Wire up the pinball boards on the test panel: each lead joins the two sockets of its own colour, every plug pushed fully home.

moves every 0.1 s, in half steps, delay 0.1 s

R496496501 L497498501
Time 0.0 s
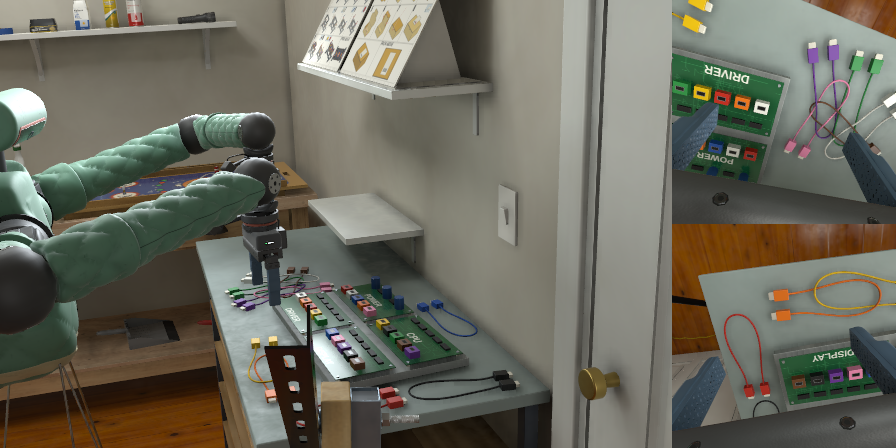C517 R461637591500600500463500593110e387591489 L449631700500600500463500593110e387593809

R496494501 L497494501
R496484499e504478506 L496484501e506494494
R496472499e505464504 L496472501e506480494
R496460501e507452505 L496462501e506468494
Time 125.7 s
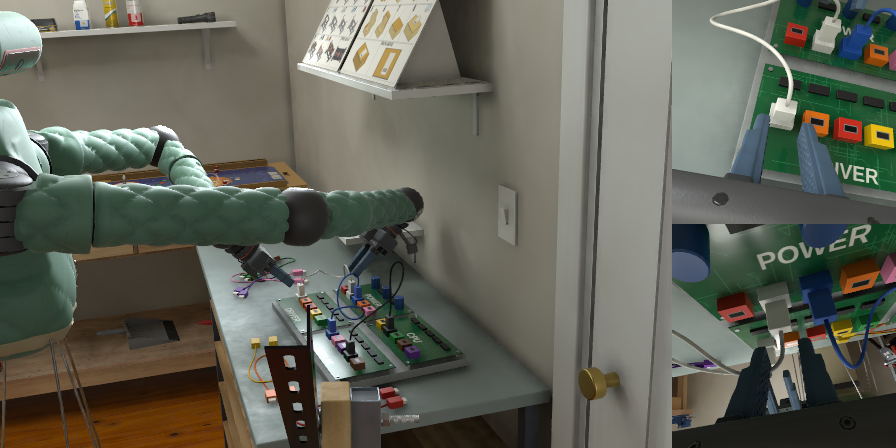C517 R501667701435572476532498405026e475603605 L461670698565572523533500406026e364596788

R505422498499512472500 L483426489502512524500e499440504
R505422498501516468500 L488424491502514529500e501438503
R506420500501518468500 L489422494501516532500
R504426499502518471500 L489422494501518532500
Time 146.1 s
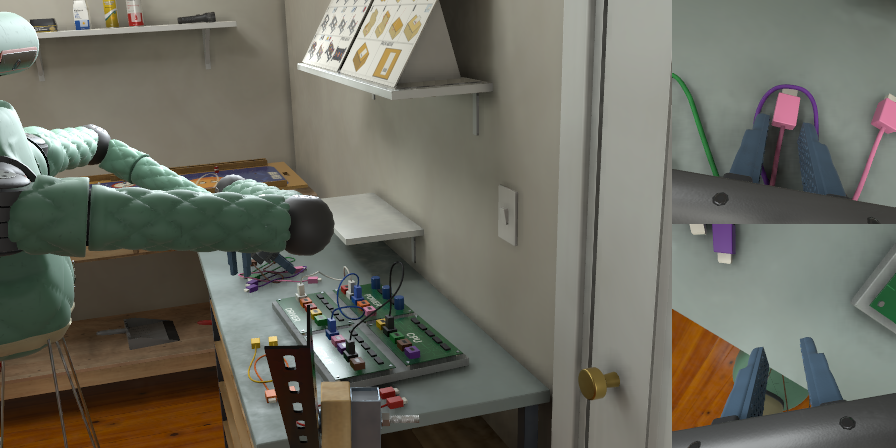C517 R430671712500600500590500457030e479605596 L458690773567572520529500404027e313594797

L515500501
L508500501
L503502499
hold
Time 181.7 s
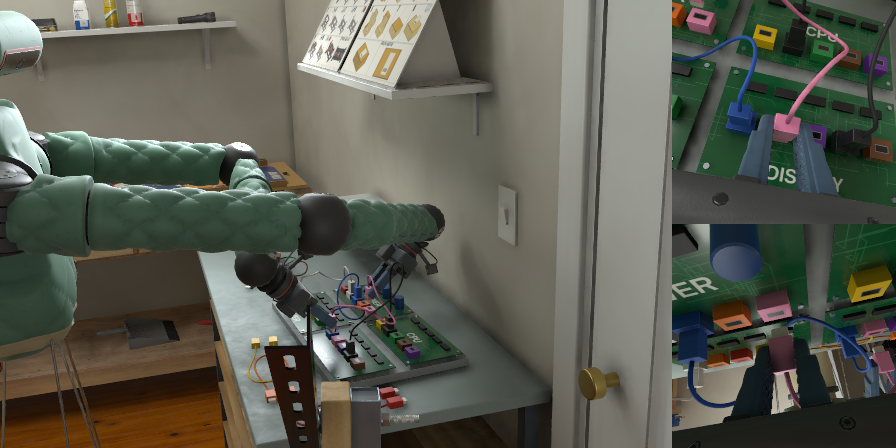C517 R510673672433570476533500406019e485599578 L491672632566571524534500406019e426602737

L504502501
hold
hold
hold
hold
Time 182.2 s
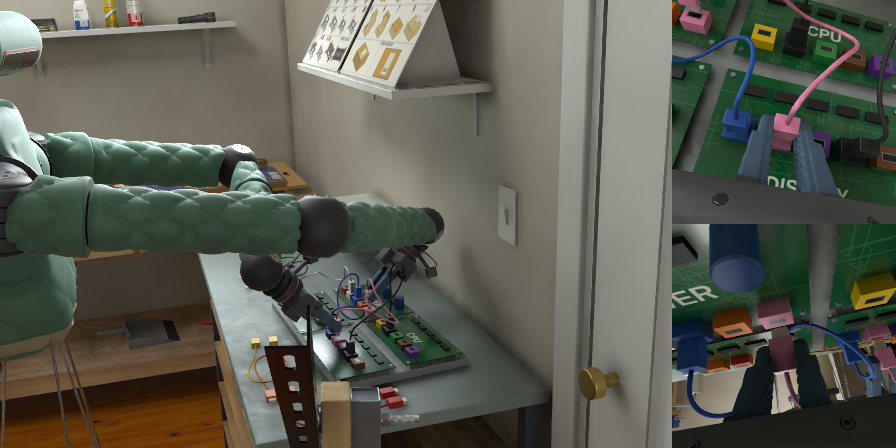C517 R510674672433571476533500406019e485600578 L493674633567571524534500406019e426603737

hold
R497496501
hold
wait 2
R497500497 L498500499499500497500
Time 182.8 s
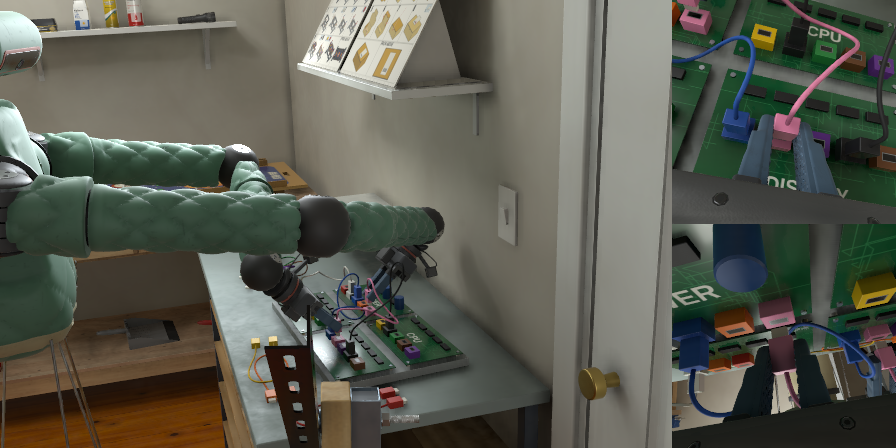C517 R510674673433571476533500406019e485600578 L493674633567571524534500406019e426603737

R497502497 L500502500
R497504497 L500504500499500497500
R496506499 L498506499499500497500
R496508499 L498508499
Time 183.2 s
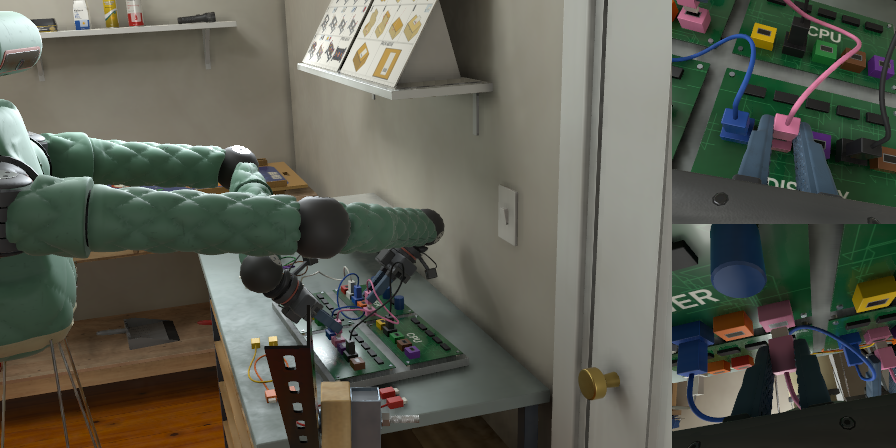C517 R509676672433571476533500406019e485601578 L493675633568570523534498406019e425605738

R496508499 L498508499
R496508499 L500508500
R496508499 L500510500
hold
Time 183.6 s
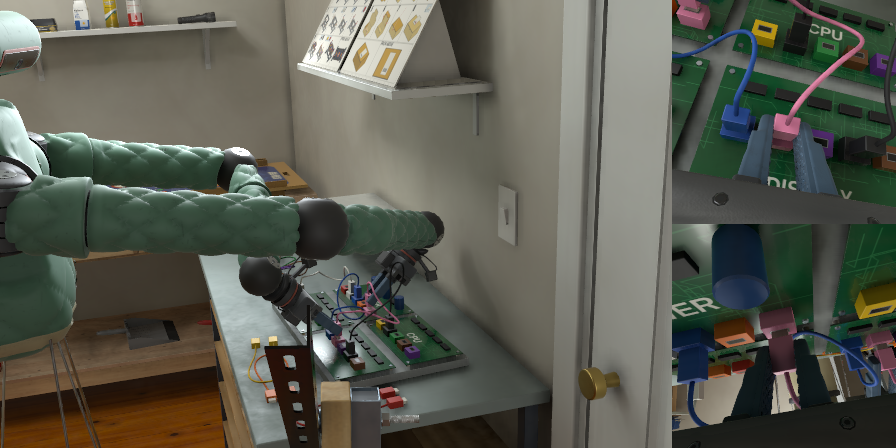C517 R510677672433571476533500406019e485601579 L493676633568569524534498406019e425606738

hold
hold
R497508497503500499500 L501508498
R497512497 L501514498
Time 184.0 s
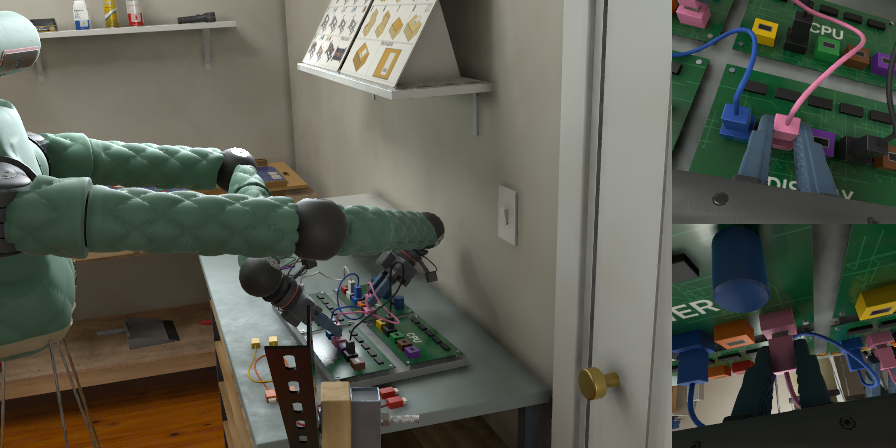C517 R510677672433570476533500406019e485602580 L493676633568569524534498406019e425606737

R497518497 L501520498
R496524499 L500524500
R496526499 L500526500
R496522499 L500524500e498512499
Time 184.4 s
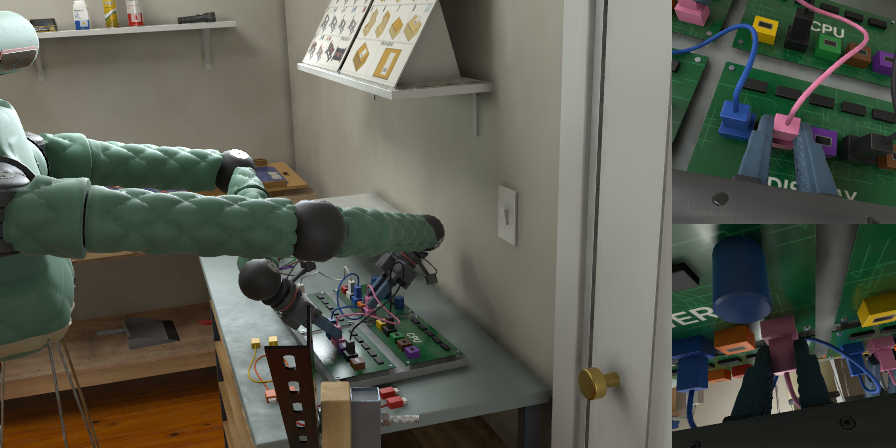C517 R510679672433571476534500406019e484603580 L493678633569568524534498406019e425607737

Le497512501
R497520497 L501522498
R497510497 L500512500
R497502497 L500504500
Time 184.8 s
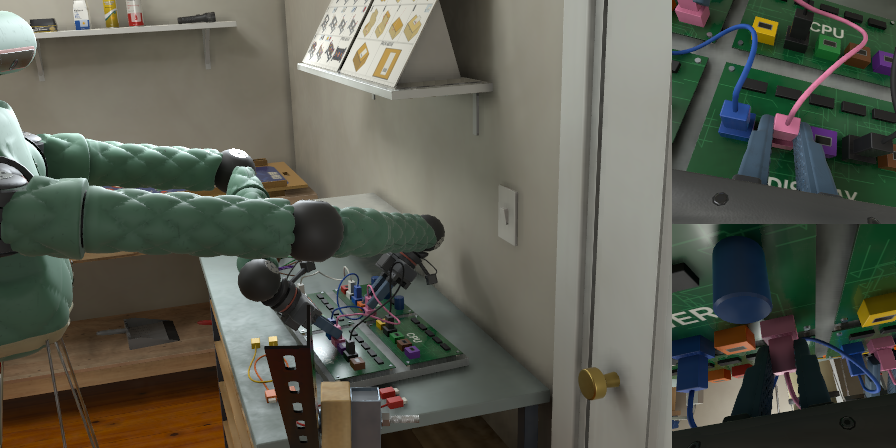C517 R510679672433570476534500406019e484603581 L493678633569568524534498406019e425607737

R496498499 L500502500
hold
hold
R494494498500500500500 L496496499
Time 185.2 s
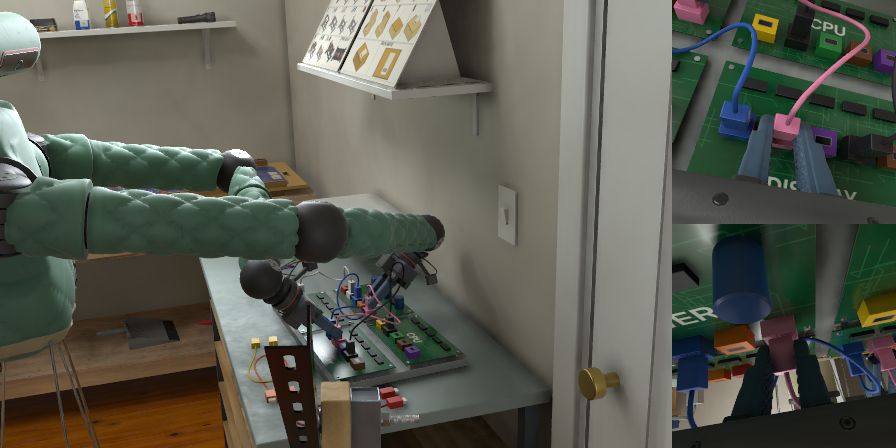C517 R510679672433571477533500406019e485603580 L493678633568570523534498406019e425607737

hold
hold
hold
hold
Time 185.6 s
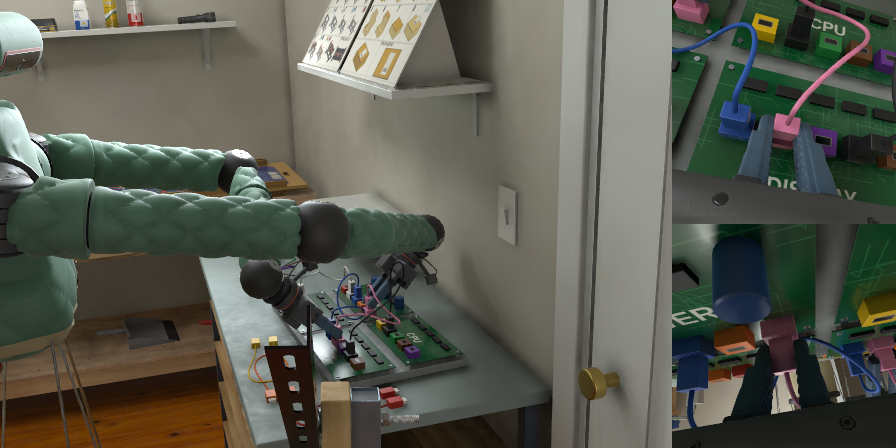C517 R510679672433570477533500406019e485602579 L493678633568570523534498406019e425607738

hold
hold
hold
R494494498500500500510 L496496499500500500510
R494494498499500502507 L496496499500500500507
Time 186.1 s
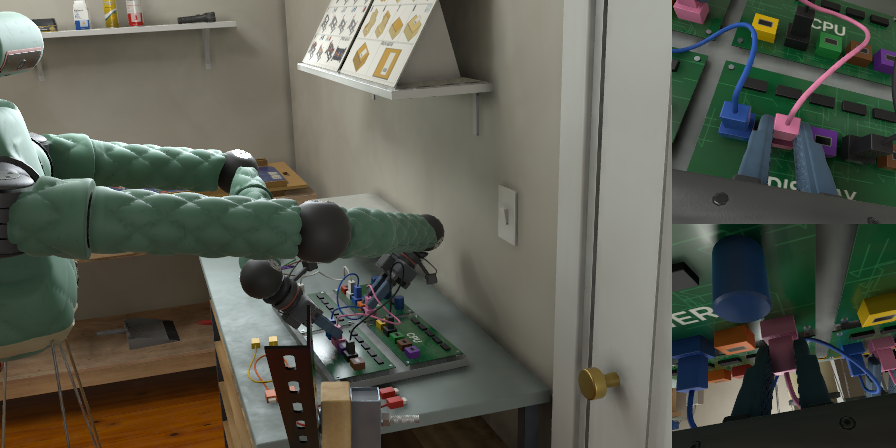C517 R510679672433571477534500406019e485602578 L493678633568570523534498406019e425607738

R494494498499500502500
hold
hold
R503500499 L497498497
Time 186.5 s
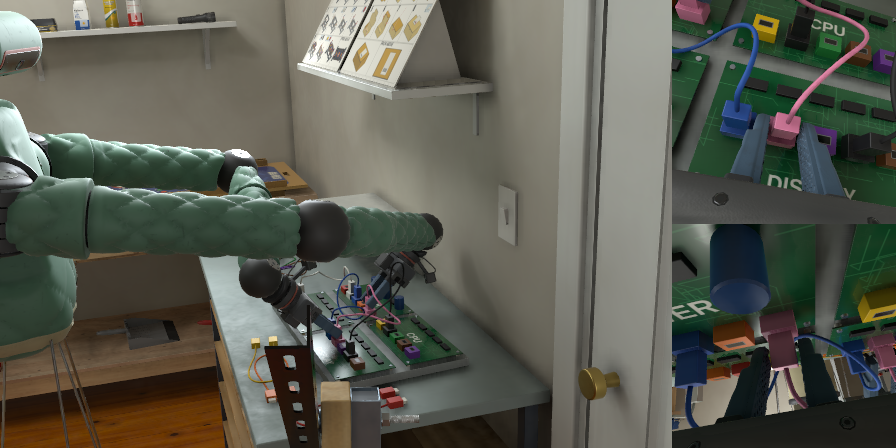C517 R509678672433571477534501406026e485602579 L492677633568570523534498406026e425607738

R503496499 L489492494
R502486501501500498500 L476476491
R500474500 L464458487
R503462499 L460444486501504504500
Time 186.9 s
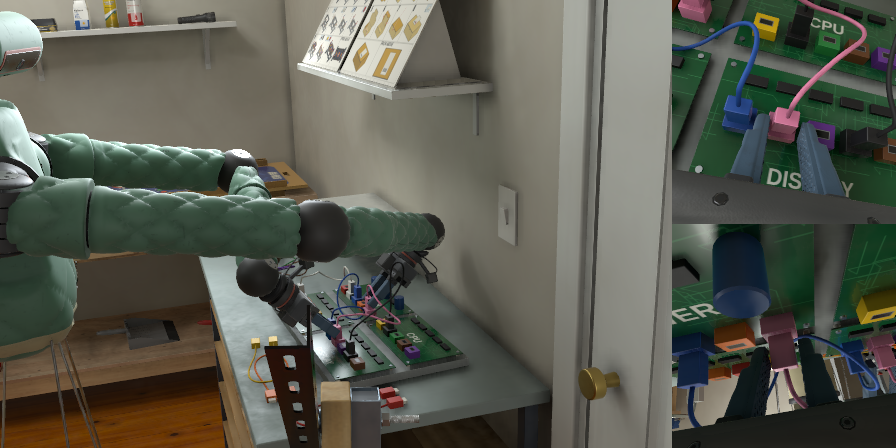C517 R510677673433571477533501406026e485602579 L490676633568570523534498406026e425606738

R504454499501500496500 L464434487502506511500e504460508
R504448501501502492500 L474428491503508520500e505444508
R504444499502502488500 L484424490502512529500
R506440500504502484500 L489424494501516532500
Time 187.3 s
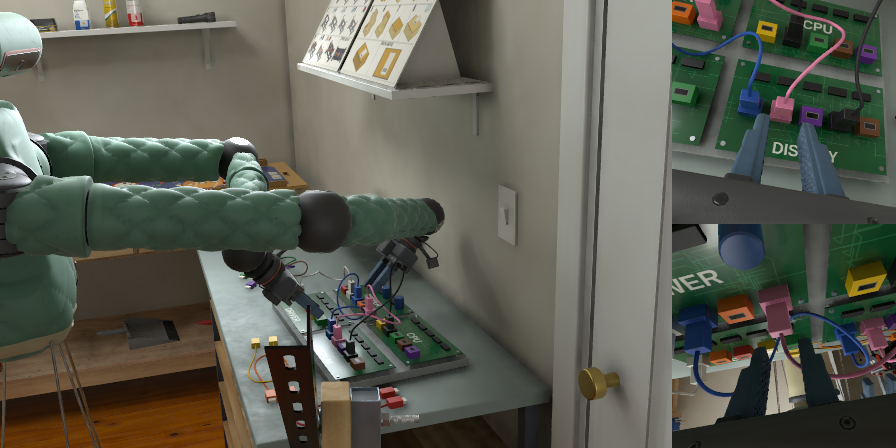C517 R511668673436573477533500406026e486596577 L483662630563575521530502405026e426597739

R504440501504504482500 L489424496501518532500
R502438501504504478500 L489422496501518532500
R503438499506504477500 L489424500500516530500e493452512
R502436501506504477500 L487432519503518527500
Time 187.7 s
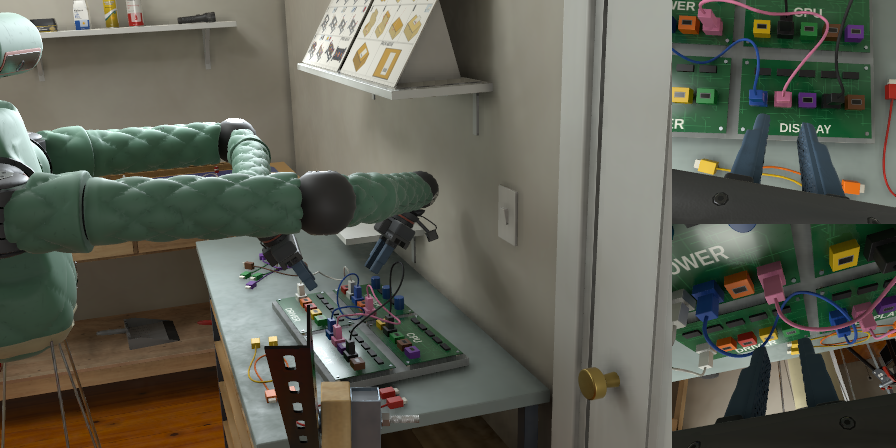C517 R512654673448583481530498405026e489582568 L481644629543589515515509401026e425582742

R503436499506504479500 L483442541509520522500
R499440502504504482500 L480458567514520516500
R500444500505506487500 L480468591517522511500
R498450499503508492500 L476478602520522509500
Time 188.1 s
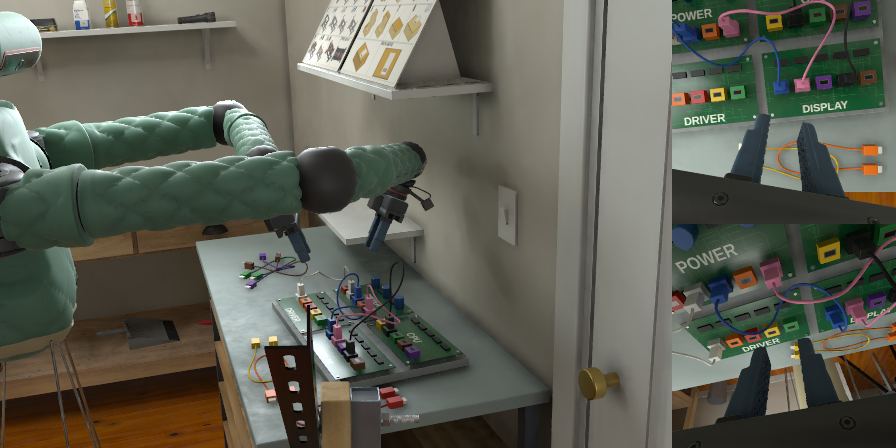C517 R513641673460591487527497404026e489572562 L477633641532593516498518402026e417573752

R492460497502508501500 L477484600520522509500e440474559
R489466494501510509500e500502506 L477492604519522511500e437476556
R487472489501510515503 L477494606521522512500
R487476489500510519500 L475496604521522512500
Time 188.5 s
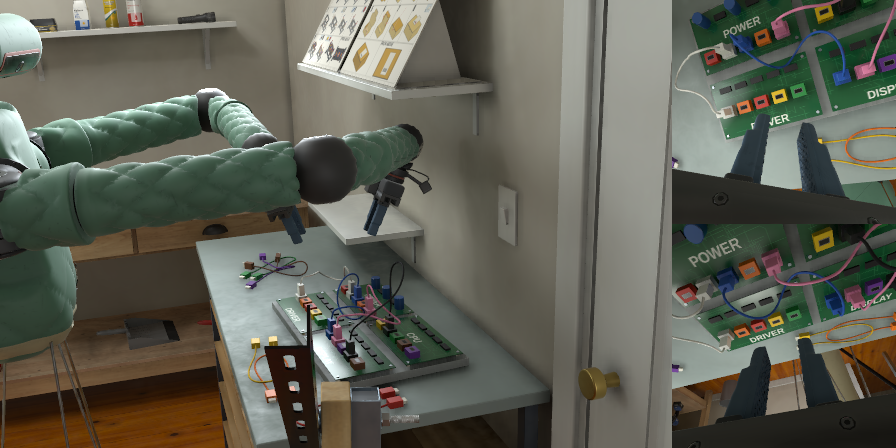C517 R512634673459591490521499402026e489570560 L473631661529593523481529406026e406568762

R484480486499510521509 L475498604521524514500
R483480488499510521500 L476496602519522513500
R482480485499510521508 L476496602519522513500e434488542
R481482482499510521500 L475496606520522516500
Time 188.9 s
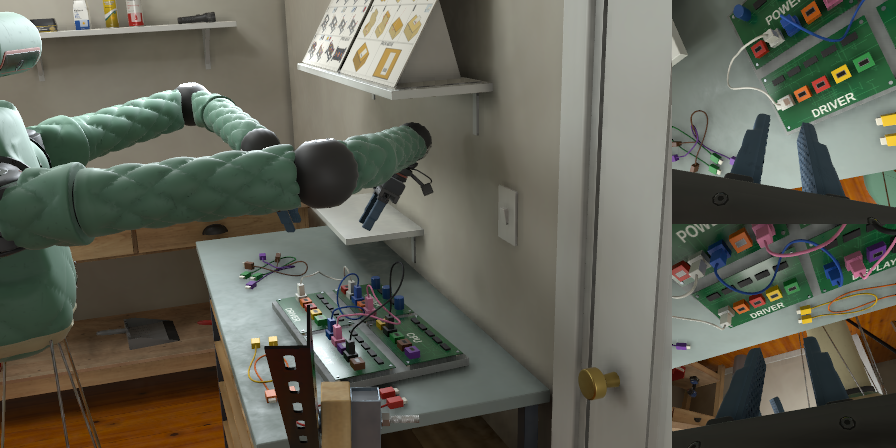C517 R509629671444582494512501401043e490573556 L468630687525591534460541418026e386564776

R481484482497510520505 L475494604520522516500
R485486484498508518500 L478494603520522516500
R488488487499506515500 L477496604518522515500e437494528
R493492491499504508500 L478496603517520517500
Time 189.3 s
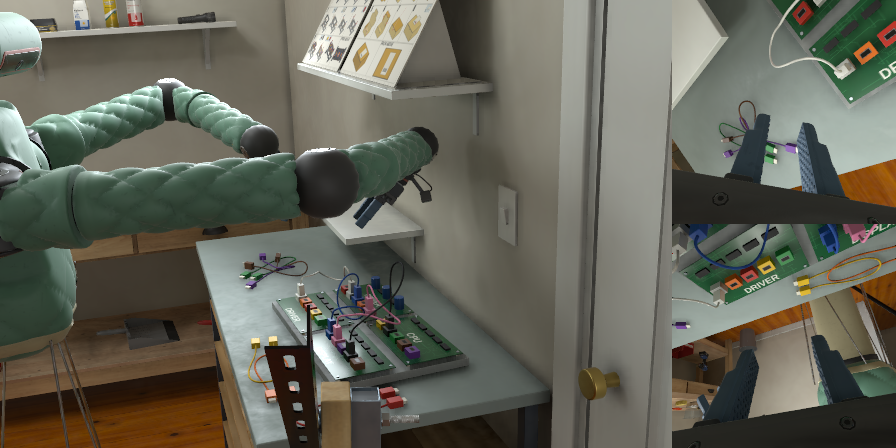C517 R506626668432574497506501400048e490576553 L463630711520588543442546433026e370562785

R494494494498502506500 L476496602517520517500
L476502602519522518500
R497496497500500500503 L477510598517520517500
L478524596517520519500e459512513
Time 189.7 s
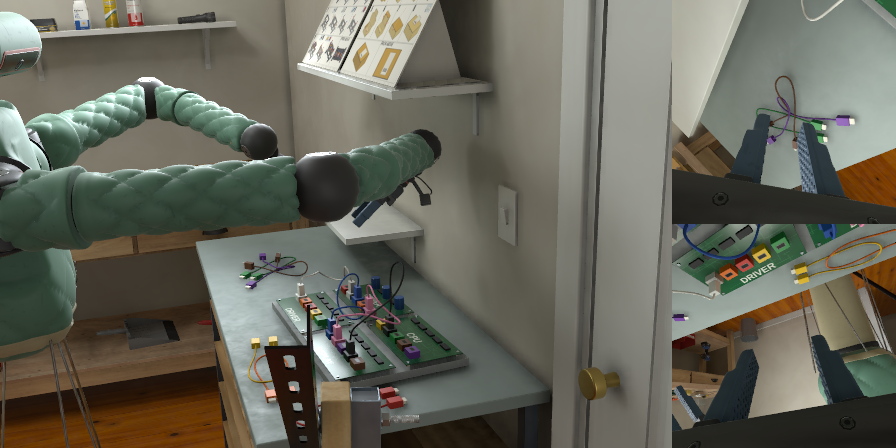C517 R505625667430571497504500400048e490576553 L459631732517585550428545448026e358562789

L478536590517520519500e469510508
L479546588518520521500
L480548586516520521500
L480548586516520521500
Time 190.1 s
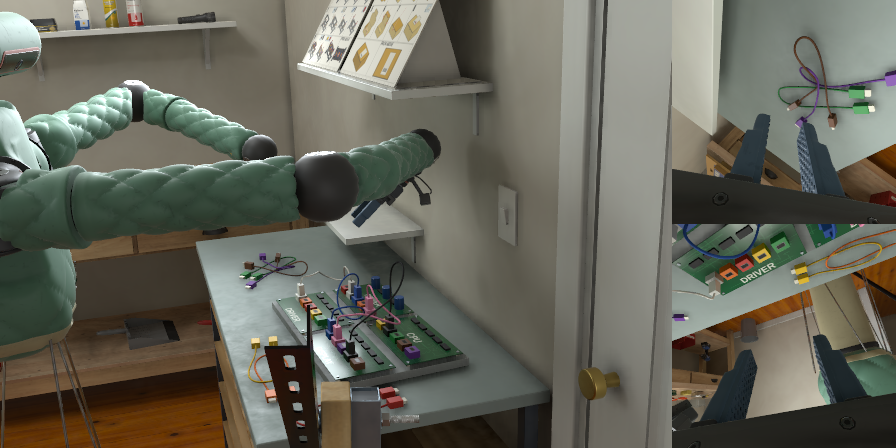C517 R505625667430571497504500400051e490576553 L454640755513580559413538467026e345566793

L479550588516518521500e483516505
L480548586516518521500e488512504
L480546586516518521500e490514503
L480548586515518523500e495516502
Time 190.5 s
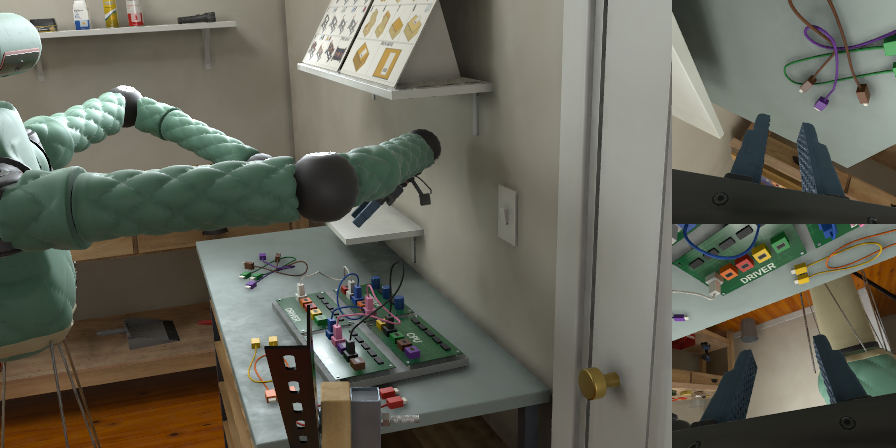C517 R505625667430571497504500400051e490576553 L450650773509575565405527482026e340568795

L481552582513516522500e499518502
L483558577513516522500e508522501
L483564566513516522500e513540500
L487566548512514519500e524542498
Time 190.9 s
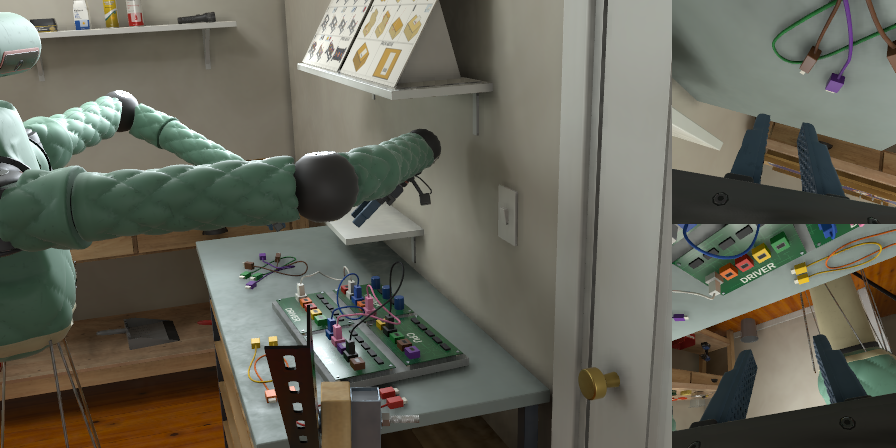C517 R505625667430571497504500400051e490576552 L447663792506569572401512497026e336572796

L490562533510510514500
L494546517
L496526505501502503500
L499508497
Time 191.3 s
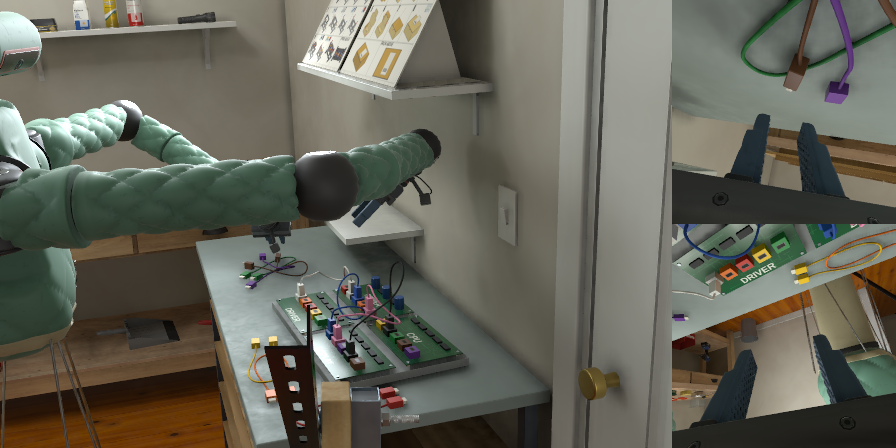C517 R505625667430571497504500400051e490576552 L444678801504565576400500505026e338579796

hold
L499496497
hold
hold
hold
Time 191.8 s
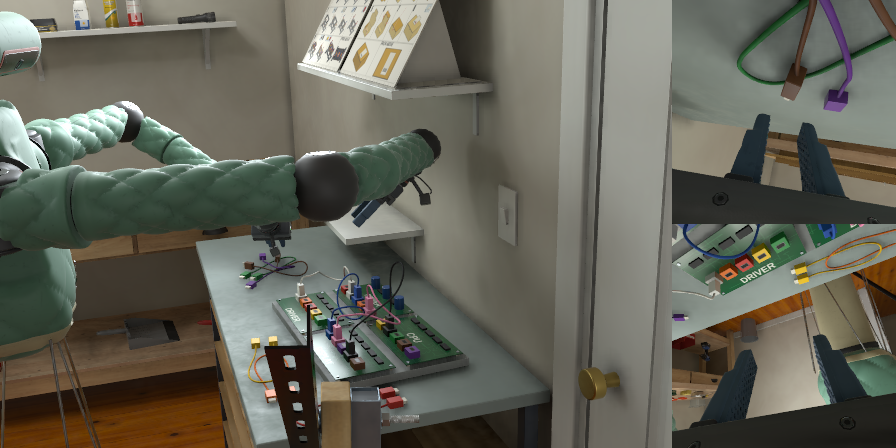C517 R505625667430571497504500400051e490576552 L445679801504565576400500505026e338579796

R499498496
hold
R498498495
hold
hold
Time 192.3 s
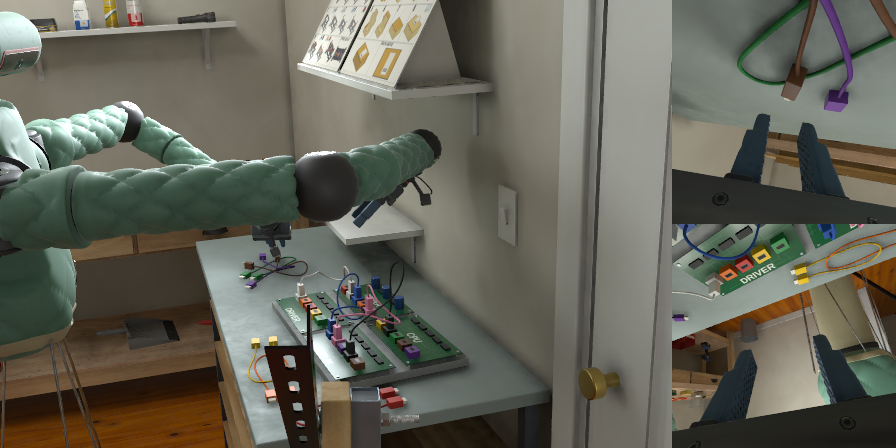C517 R505625667430571497504500400051e490576552 L445679801504565576400500505026e338579796

hold
L499504497
L499514497502500501500
L499526497
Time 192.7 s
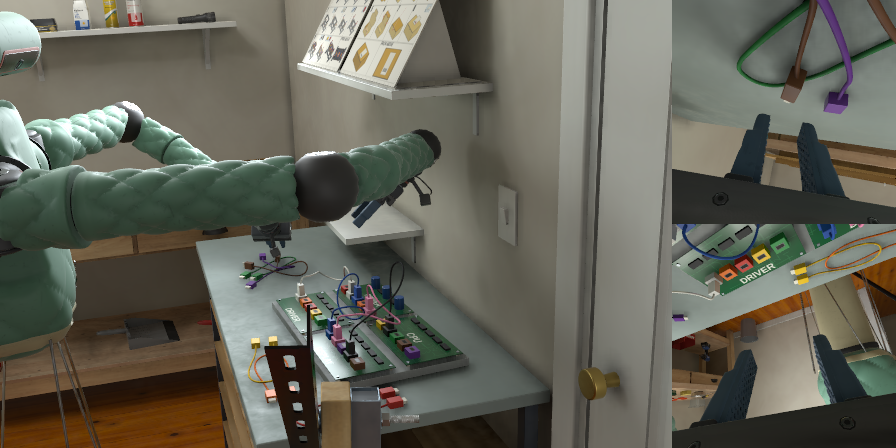C517 R505625667430571497504500400051e490576552 L445680801504564576400500505026e339579795

L497534497
L497528497
L499516497500502500500
L499508497
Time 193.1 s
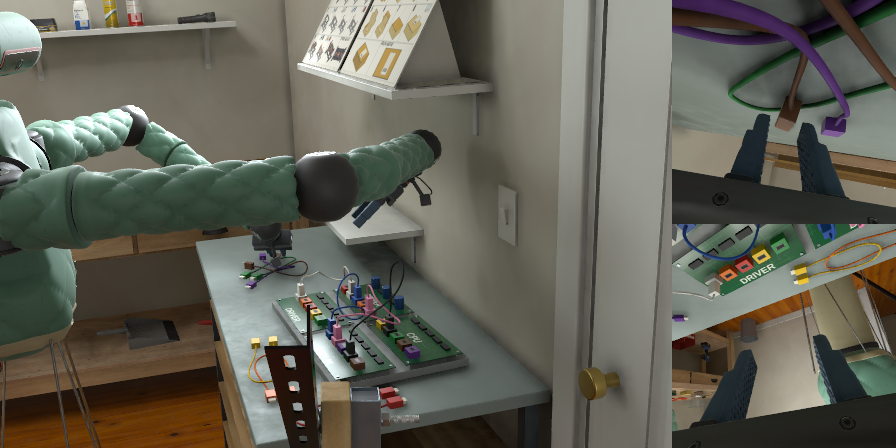C517 R505626667430571497504500400051e490576552 L445687801504564577400500505026e342582795

L497502497
hold
L499496497
L501496498501500498474
hold
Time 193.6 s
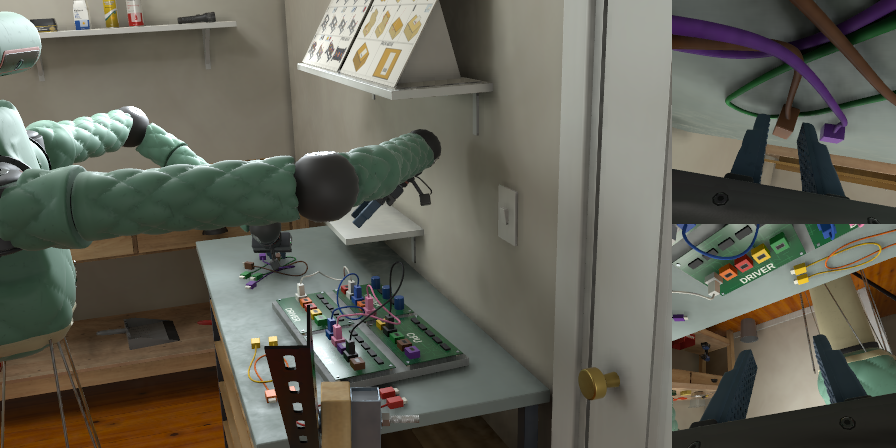C517 R505625667430571497504500400051e490576552 L445688801505564577400500506026e342582795

hold
hold
hold
hold
L497486497
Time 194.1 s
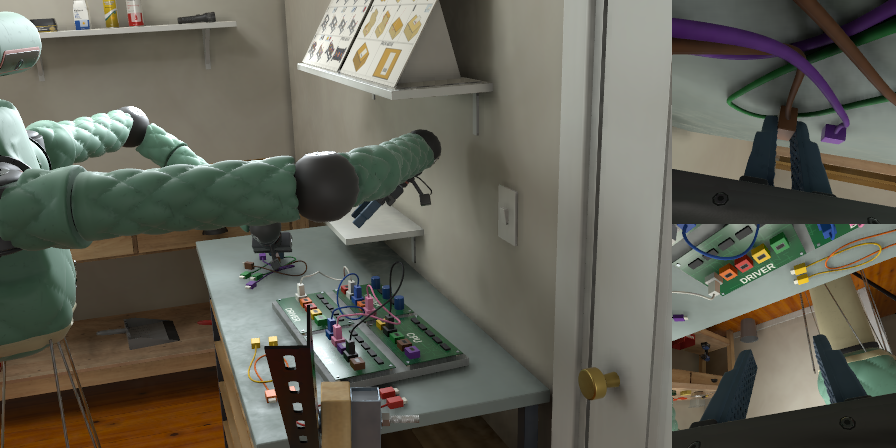C517 R505625667430571497504500400051e490576552 L445688801505564577400500506013e342582795

L499474497
L502454494e513486498
Re499508525 L506436489e511478498
L512422483
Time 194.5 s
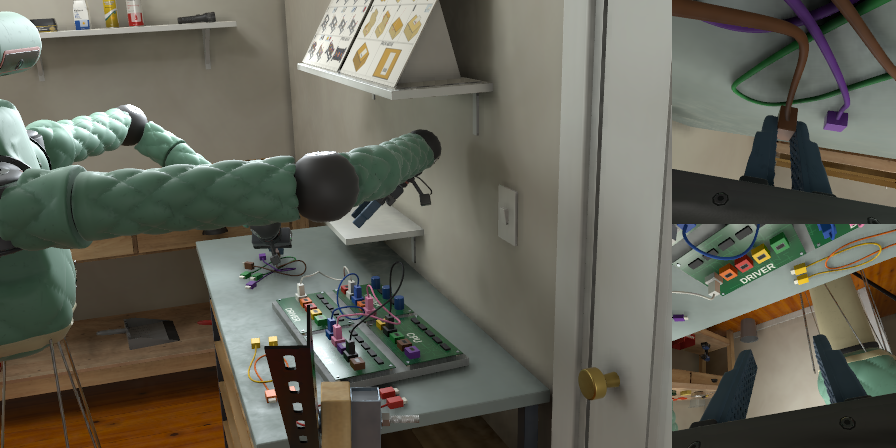C517 R505625667430571497504500400051e490576552 L445683801505564577400500506013e340580795

L516418480
L519416477
L518420479
L514440484
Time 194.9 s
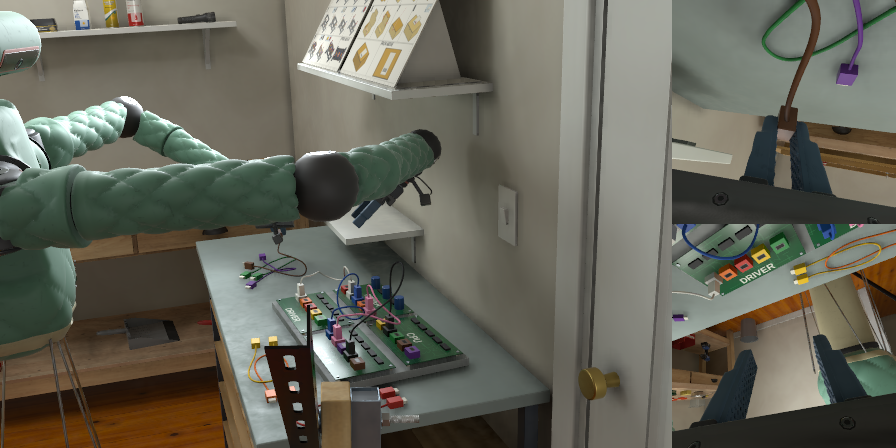C517 R505625667430571497504500400051e490576552 L449664796505564577400501506013e339574795

L510458489
L503478492
hold
hold
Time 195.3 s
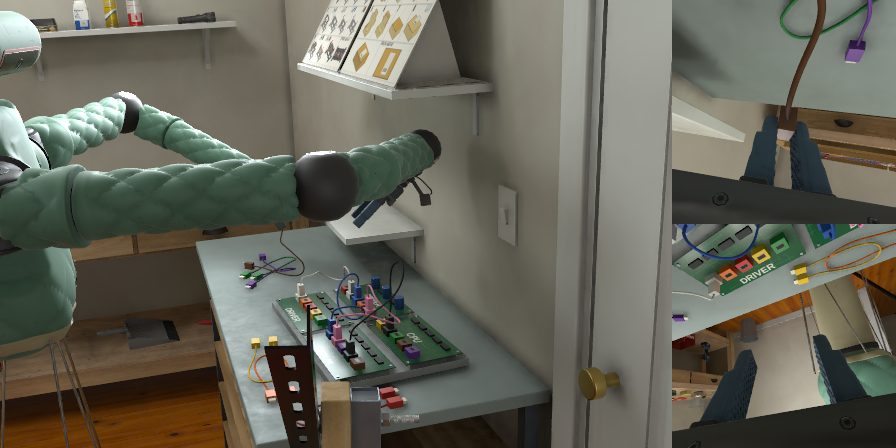C517 R505625667430571497504500400051e490576552 L451657794505564577400500506013e339572795

hold
L499496497
L495488496498500499500
L489472494494500498500e498490499
L483448494490498498500
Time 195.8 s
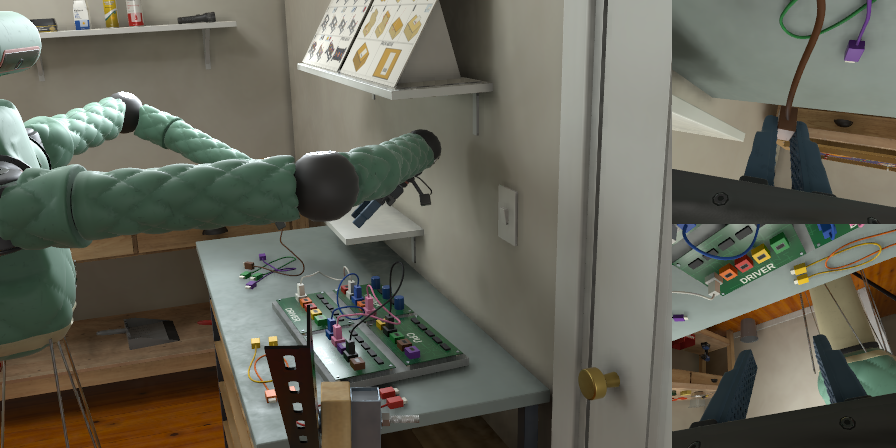C517 R505625667430571497504500400051e490576552 L451656794505564576400501506013e338572795

L476422489486498497500
L472404490483498494500
L474396491483498494500
L474394489484498496500e468480499
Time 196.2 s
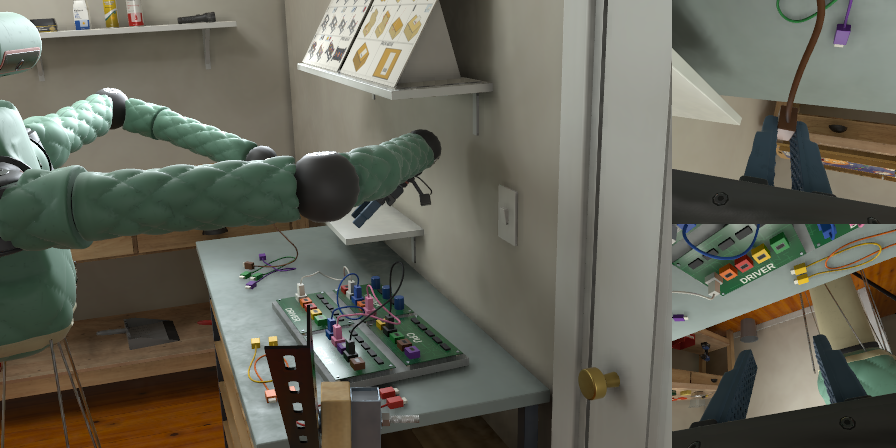C517 R505625667430571497504500400051e490576552 L446642793506572570400504505013e327569796

L478396484484498496500e470478500
L481396481482498496500e477478498
L484398475482496496500
R497498501 L486396469482496496500
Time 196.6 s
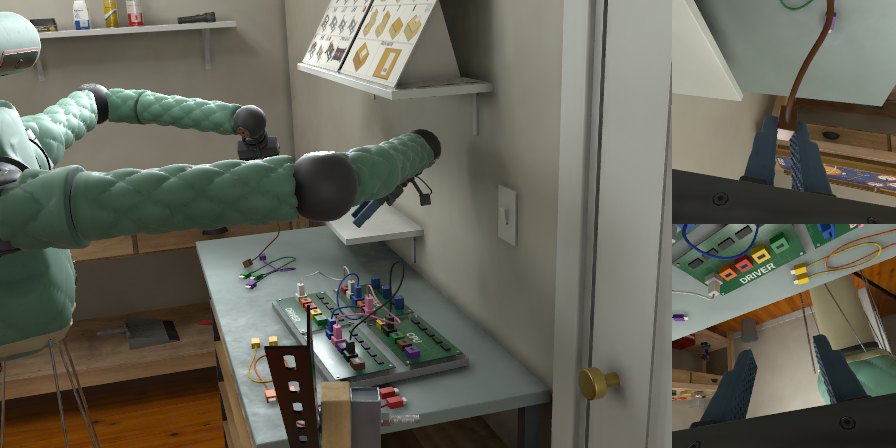C517 R505625667430571497504500400051e490576552 L442619790508580560400508503013e317564797

R495496507 L491398465481498495500
R489496517 L495400460480498497500
R485498529 L499408455482498498500
R483498541500502500500 L506412449482496496500e532464494
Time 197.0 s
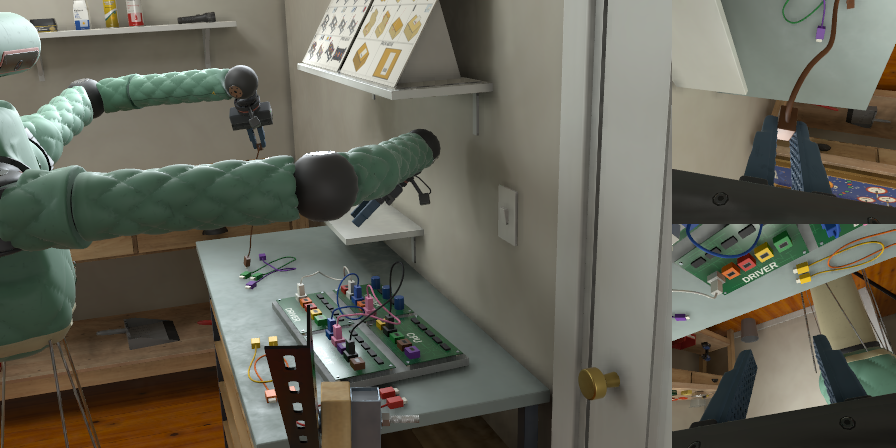C517 R504625669430571497504500400051e490576554 L439598783510587548401511499013e314561796

R479498552 L511410446481496495500e534460493
R476496555502502501500 L515412442481498495500e541460492
R475496557 L517414436482498496500
R475496559500502500500 L518412432482496498500
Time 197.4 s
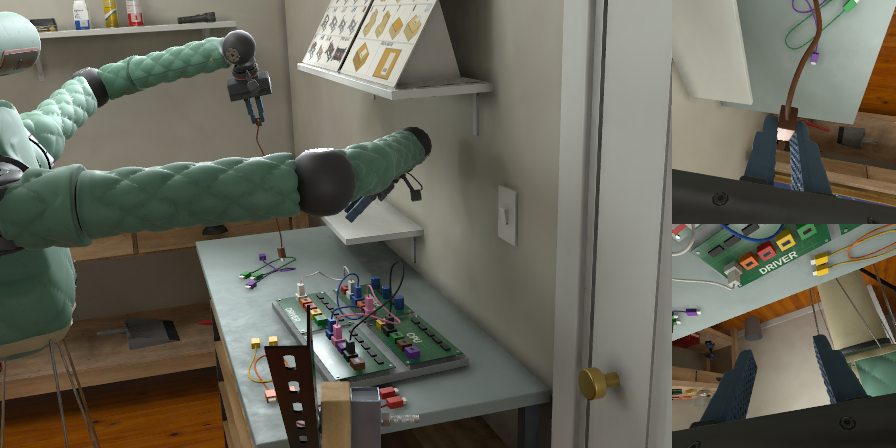C517 R499625682429571498503500400051e489577567 L442577771512594533401514495013e320551794

R474498561 L521410431482496498500
R476498560500502500500 L521410435482498496500e550456484
R475496559 L518412438482498496500e547456483
R475496559501502498500 L515412446484498496500e547460483
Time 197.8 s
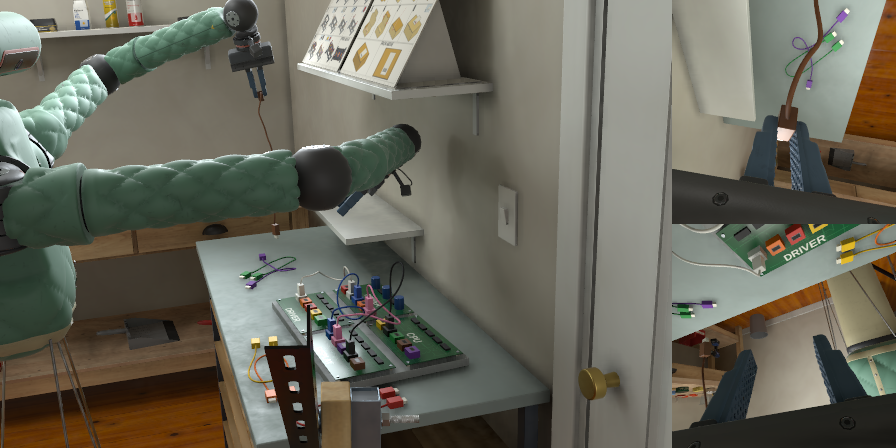C517 R495626695429571498502500400051e487578576 L447560758513597522402515491013e327543792

R475496559501504498500 L514416450488498498500e545462482
R475496557 L512430455490498498500
R475496557502502501500 L510450461490498498500
R477498553 L509472469492498499500
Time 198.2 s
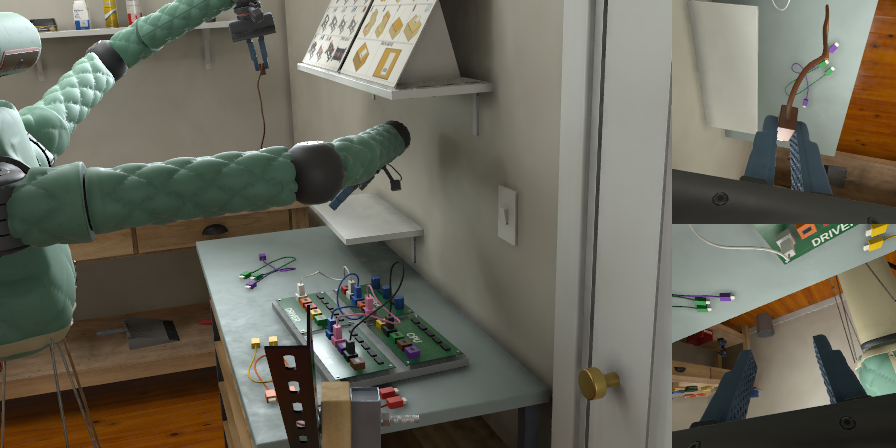C517 R490625709430571500500500400051e484578589 L450543748515598512402516488013e334535788

R482498544500502500500 L505488474494500498500
R487496531 L503496480496500499500
R489496519 L501496485496500499500
R493496508 L500496487
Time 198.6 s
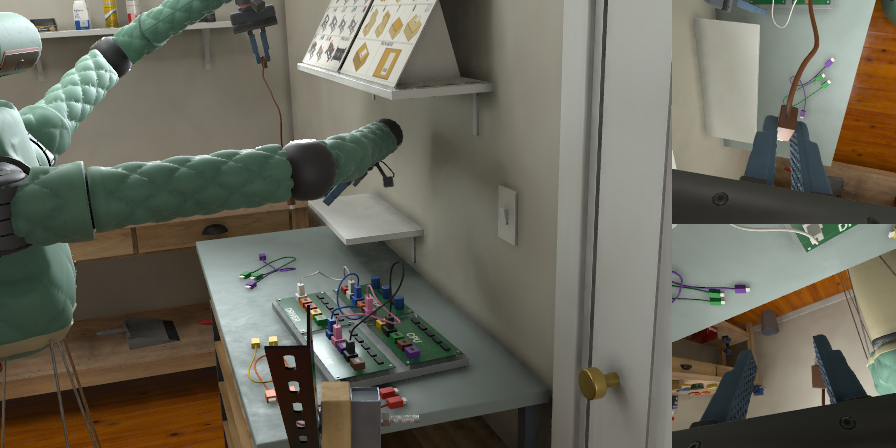C517 R486625719429571500499500400051e480579599 L452540743515599508402516486013e337533787

hold
hold
hold
hold
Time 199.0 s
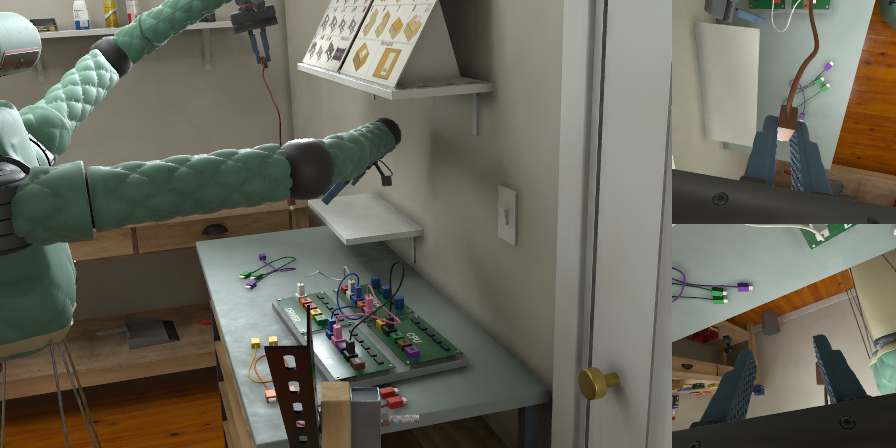C517 R486625721429571501499500400051e479579600 L452540742516599507402516486013e337533787

hold
hold
hold
hold
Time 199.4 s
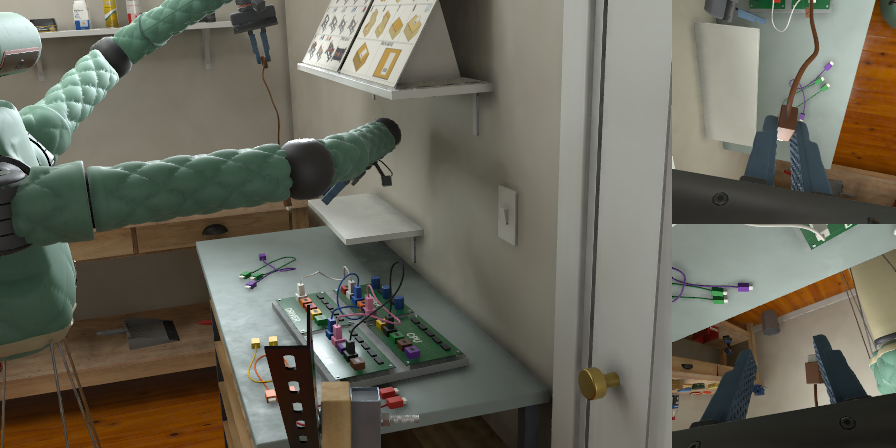C517 R486625721429571501499500400051e479579600 L452540742516599506402516486013e337533787

hold
hold
hold
hold
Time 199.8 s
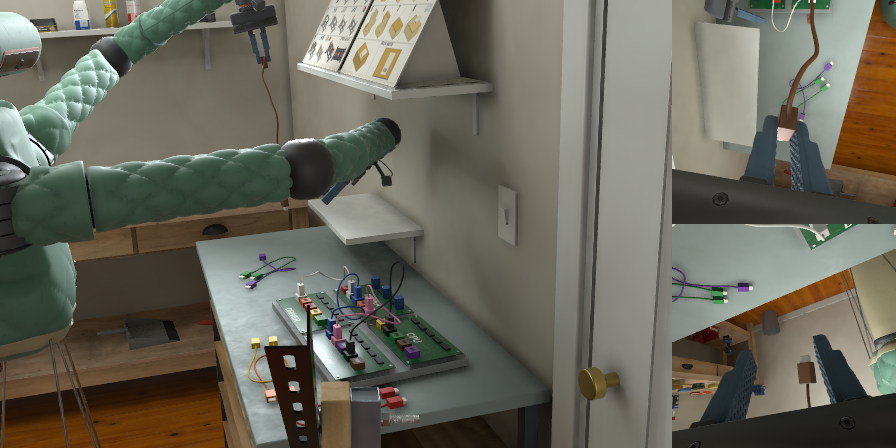C517 R486625721429571501499500400051e479579600 L452540742516599507402516486013e337533787

hold
hold
hold
hold
